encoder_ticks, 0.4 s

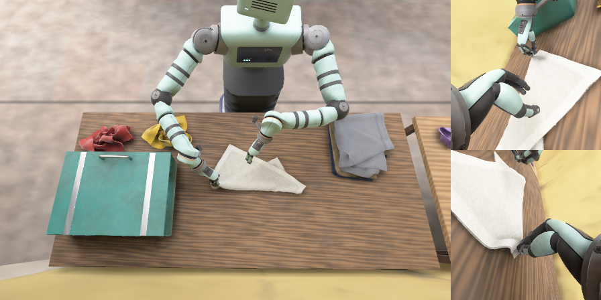R joints 61 53 -45 80 101 -57 -27, 643 -200 47, 25 0 -97, 43 89 12, 0, tips 11 37 104, 17 36 103, 2 47 106. L joints 78 36 -61 104 69 -84 72, 534 -24 96, 6 0 -100, -82 57 -5, 36, tips 13 -15 105, 17 -63 105, 3 -63 105. Torso joints 180. Base. Camera 872 -132 1135, -33 -1 -94, -1 100 -1
2743,2654,1542,2955,3194,1404,1745,0,11,37,104,17,36,103,2,47,106,2940,2457,1350,3235,2837,1087,2870,36,13,-15,105,17,-63,105,3,-63,105,180,0,0,2048

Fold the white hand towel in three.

2743,2654,1542,2954,3195,1404,1744,0,17,70,84,15,20,94,4,32,98,2971,2334,1309,3199,2823,1008,3004,36,13,-15,105,17,-63,105,4,-63,106,180,0,0,2048
